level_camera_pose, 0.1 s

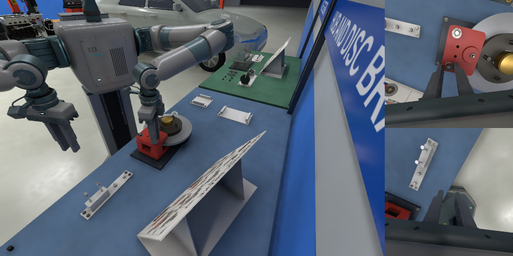R -403 429 430, 0 100 0, -99 0 15, 28. L -138 475 533, 0 100 0, 13 0 99, 26. Base. Camera 607, 1 62 79, 100 -2 0
R399607357500600500401500515028 L465619383500600500513500599026 B500500500

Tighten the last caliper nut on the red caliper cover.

L465619383500600500489500599026
